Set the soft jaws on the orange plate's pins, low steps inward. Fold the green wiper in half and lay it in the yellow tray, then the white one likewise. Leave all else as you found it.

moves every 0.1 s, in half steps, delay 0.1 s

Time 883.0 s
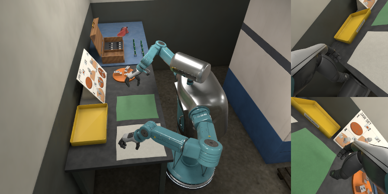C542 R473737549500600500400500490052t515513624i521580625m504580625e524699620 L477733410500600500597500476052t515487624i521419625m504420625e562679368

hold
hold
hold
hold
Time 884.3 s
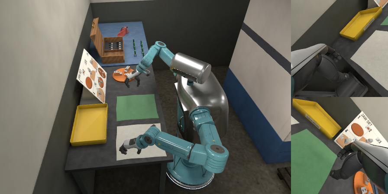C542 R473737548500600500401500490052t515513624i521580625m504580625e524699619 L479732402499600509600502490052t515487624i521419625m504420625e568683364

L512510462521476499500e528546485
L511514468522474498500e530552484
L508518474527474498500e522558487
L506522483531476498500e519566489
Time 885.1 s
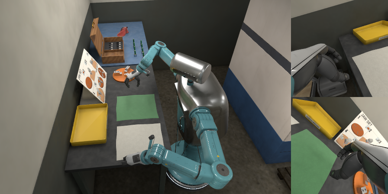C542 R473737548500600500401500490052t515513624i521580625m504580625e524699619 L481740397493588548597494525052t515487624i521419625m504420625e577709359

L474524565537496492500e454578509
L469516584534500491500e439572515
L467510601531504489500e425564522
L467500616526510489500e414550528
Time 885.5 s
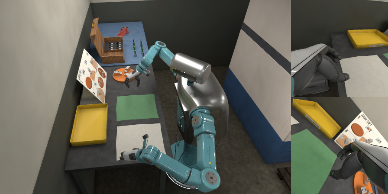C542 R473737548500600500401500490052t515513624i521580625m504580625e524699619 L475744413498573569595481524052t515487624i521419625m504420625e567725361

L469492628522514489500e405538536
L476484638514518489500e397522543
L483478643507522489500e392502549
L493472644499522491500e392484553
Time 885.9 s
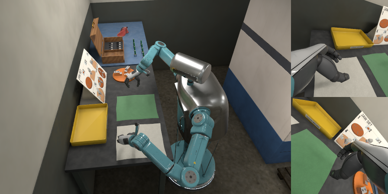C542 R473737548500600500401500490052t515513624i521580625m504580625e524699618 L470741441512562577595470509052t515487624i521419625m504420625e547733368

L504470642491522493500e395470558
L514472636486522497500e403454563
L522478627480520498500e412442567
L527484615475516501500e421432571
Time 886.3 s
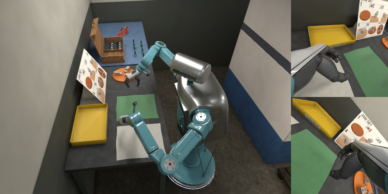C542 R473737548500600500401500490052t515513624i521580625m504580625e524699618 L472736471528567569594465496052t515487624i521419625m504420625e524727381

L527490600470514504500e434424572
L527496584467512508500e447418571
L528500570465508512500e459416571
L524504556463504513500e469414570
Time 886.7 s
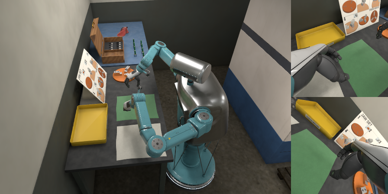C542 R473737548500600500401500490052t515513624i521580625m504580625e524699618 L478735490531582549594467495052t515487624i521419625m504420625e510711397

L519506543464500514500e479416571
L511508531466498518500e488426566
L507508519469498519500e497432560
L502506511472496519500e502438555
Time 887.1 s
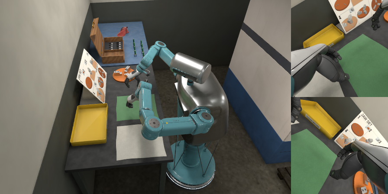C542 R473737548500600500401500490052t515513624i521580625m504580625e524699619 L481737498522593528597477501052t515487624i521419625m504420625e505694412

L499504505474496518500e506444552
L497504502477496516500e508454544
L496500500481496516500e510458540
L495500499485496514500
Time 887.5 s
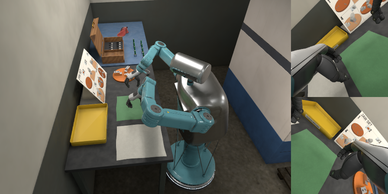C542 R473737548500600500401500490052t515513624i521580625m504580625e524699619 L480738498507599508599492508052t515487624i521419625m504420625e506682422

L495500496487496510500e507478524
L495500496492498507500
L497498499496500505500
hold
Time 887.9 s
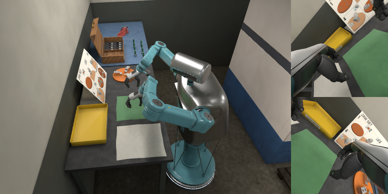C542 R473737548500600500401500490052t515513624i521580625m504580625e524699619 L479738497500600501599500510052t515487624i521419625m504420625e508677427

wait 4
L501500502
hold
hold
R503514501t500499500i500501500m500501500 L500512504m500499500
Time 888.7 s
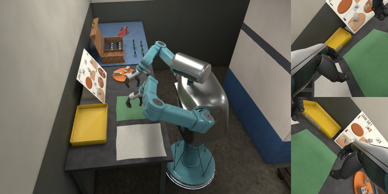C542 R473737548500600500401500490052t515513624i521580625m504580625e524699619 L479738498500600500599500510052t515487624i521419625m504420625e508677428

R507532500t500497500i500503500m500503500 L502528511t500503500i500497500m500497500
R510554501 L503550517
R511570503500502500500 L505566520t500502500e486528527
R511580503e505520504 L506576517e487532529
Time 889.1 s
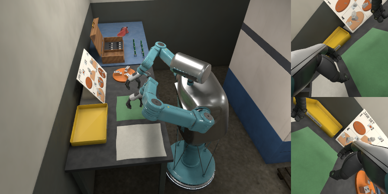C542 R474743548500600500401500490056t515511624i521582625m504582625e524701619 L479744500500600500599500510056t515489625i521417625m504417625e506680430

R508578502e505524504 L503574512500502500500e485536525
R504558500 L501558506
R503542498 L501542502e490534506
R502522499 L502522499e492528498
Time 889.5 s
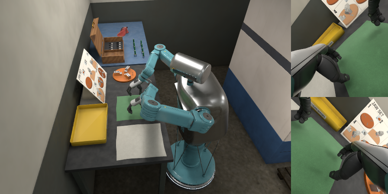C542 R476758548500600500400500491057t515511624i521583625m504583625e525707620 L480758502500600500600500509058t515490625i521417625m504417625e503687435

R500508500 L500508500e496512498
L500500500
hold
hold
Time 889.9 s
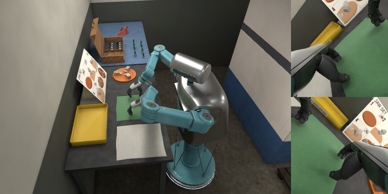C542 R476761548500600500400500491057t515511624i521583625m504583625e525708620 L480761503500600500600500509058t515490625i521417625m504417625e502690435

hold
R500506500 L500506500
R500516500 L500518500
R499526498 L500528500499500498500
R497530499 L500530500
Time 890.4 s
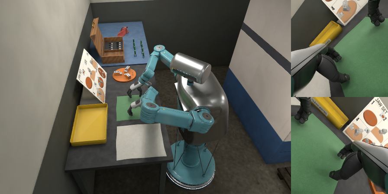C542 R476764548500600500400500491057t515511624i521583625m504583625e525708620 L480764502500600500600500509058t515490625i521417625m504417625e502691435

R500524500 L500522500
R500512500 L502508499
R500506500i500501500 L502504499
R500504500499500498500t500500501m500501501 Lm500500501
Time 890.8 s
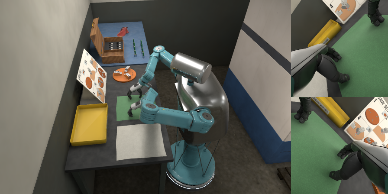C542 R476766548500600500400500491058t515510624i521583625m504583625e524710620 L480766502500600500600500509057t515489624i521417625m504417625e501693436

Li500500501
Lm501500501
hold
Rt501499500
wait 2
Rt500505500i500494500m500495500 Lt500494500i500505500m500506500
Rt500511500i500488500m500489500 Lt500489500i500510500m500511500
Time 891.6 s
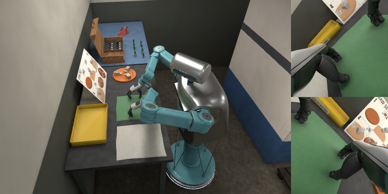C542 R476766548500600500400500491058t515511625i521583625m504583625e524710620 L480766502500600500600500509057t515490624i521417626m504417625e501693436

R501504502i500488500m500488500 Lt500488500i500511500m500512500
R501504502t500511500i500488500m500501500 L503504501t500489500i500512500m500512500
Rt501496499i500489500 Lt500490500i500500499m500513500
Rt501512498i500494499m500495499 Lt500489500m500506500
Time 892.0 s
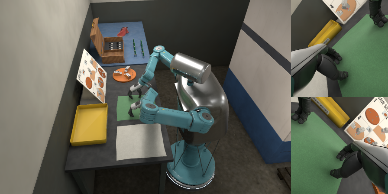C542 R476766548500600500400500491042t515516625i521570625m504575625e524710620 L480766502499600500600501510038t515479625i521423626m504429626e501693436

Rt502524495i500490497m501487498 Lt500496500m500506500
Rt503534491i499485494m501484497 L502506499t500494499
R500502500t503528491i499485494m500486497 Lt501488496i500509499m500505498
Rt502517494i499488496m500489498 Lt503476492i499517497m500508496
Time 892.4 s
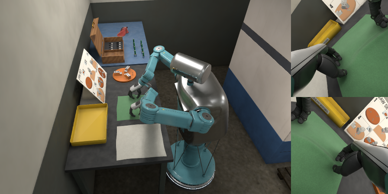C542 R476767548500600500400500491010t517537621i521557622m504567624e524710620 L480766503500600500600500509029t515473625i521421625m504436626e501693436

R500500500i500490497m500492499 L502504499t504471487i499522495m500511495
R500502500t501511495i500488496m500493499 Lt503478491i499518496
R500504500t502513495i500486495m500494499 Li500510497m500506498
R500506500t501509497i499489497m500497500 L500502500i500510497m500506498
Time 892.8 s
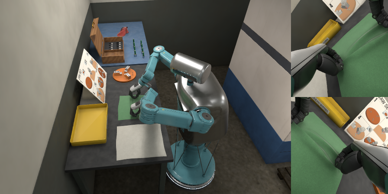C542 R476767548500600500400500491000t516545619i521553622m504556622e524710620 L480766502500600500600500509000t518451618i520437623m504444622e501693436

Rt501504499i499492498m500499501 L500504500t501489495i500511497m501507499
Rt500501501i499495499m500500502 Lt500492497i500509498
Rt500498502i500496500m500501502 Lt499496499i500507499m500505499
Rt500497502i500498500 Lt499499501i500504500m500503500
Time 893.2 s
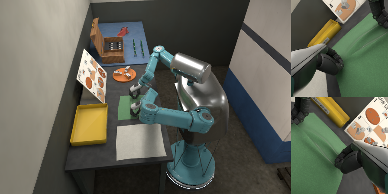C542 R476767548500600500400500491000t516543621i521552624m504554623e524710620 L480766502500600500600500509000t518451619i521437624m505446623e501693436

Rt499497501m500501501 Lt498503502i500501500m500502500
Rt499497501i500499500 Lt498504502i500499500m500502500
Rt499496501i500500501 Lt498506503
Rt499496502i500501501 Lt498506503i500498501m500501501
Rt499496501m500502501 Lt498506502i500497501m500500501
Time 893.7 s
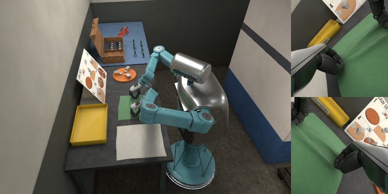C542 R475767548500600500400500491000t517540622i521551624m504554624e524710620 L480766502500600500600500509000t518454621i521437624m504447624e501693436

hold
Rt499496501
Lt499501501
Lt499501501
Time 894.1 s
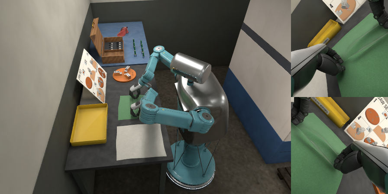C542 R475767548500600500400500491000t517539623i520551624m504554624e524710620 L480766502500600500600500509003t516460624i521437624m504447625e501693436

Rt499499501i500501500m500501501 Lt499499500i500498501
Rt499503499i500498499m500499500 Lt500495498i500501500m500502499
Rt500508498i500494498m500498500 Lt500490496i500505499m500504499
Rt500509497i500493498m500497499 Lt501489496
Li500505499m500504499
Rt500508497i499493497m500498499
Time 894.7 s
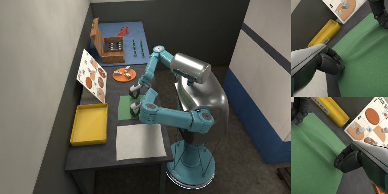C542 R475767548500600500400500491000t517542622i521551625m504552624e524710620 L480766502500600500600500509000t516456622i521440624m504447625e501693436

R501506502 L502504499i500503499
R502498503m500498500 L502496499t500491497
R502486503 L503488501m501505498
R501474502 L501478502i500503499
R502470499i500492497 L501470502501500502500i500504499
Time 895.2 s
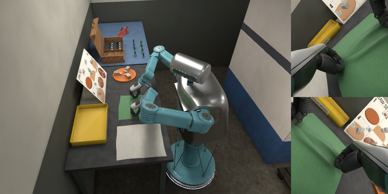C542 R476765548500600500400500491000t515542622i520551625m504551624e525709620 L480765503501600500600499509000t516455622i521440624m504447625e501693436

R501468497 L500468500
R501470497 L499470503
R499480498t500498502i500497500m500498501 L499482503
R500494500i500500501m500500502
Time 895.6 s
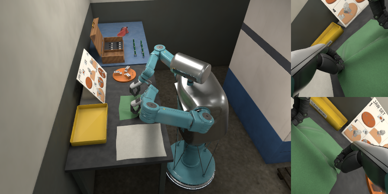C542 R476759548500600500400500491000t515542622i521551625m504550624e525707620 L480759503500600500600500509000t517455623i521440624m504447625e502689435

Rt500500502m500500501
R500500500t500503501 L500500500
Rt501503499i499496498m500499499
Rt501507498i499494498m500498499
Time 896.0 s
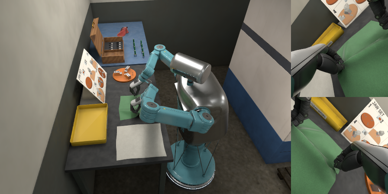C542 R476758548500600500400500491000t515540625i521552626m504550625e525707620 L480758503500600500600500509000t517455623i521440624m504447625e502689435

Rt501503498i500496498m500499499
hold
hold
hold
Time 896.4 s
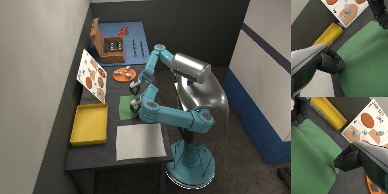C542 R476758548500600500400500491000t515541624i521551625m504550625e525707620 L480758503500600500600500509000t517455623i521440624m504447625e502689435

R499502498i499497499 L497500499
hold
hold
hold
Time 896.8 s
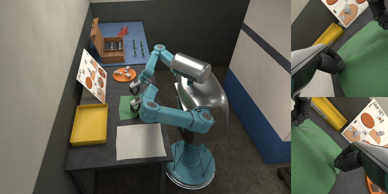C542 R476758548500600500400500491000t515541624i521551625m504550624e525707620 L480758503500600500600500509000t517455623i521440624m504447625e502689435

R501512502501500502500t500502500i500498500m500501501
R499524503t500491501i500510501m499512502
R499520503t500477501i501523501m500527502
Rt500471500i500528500m500528500
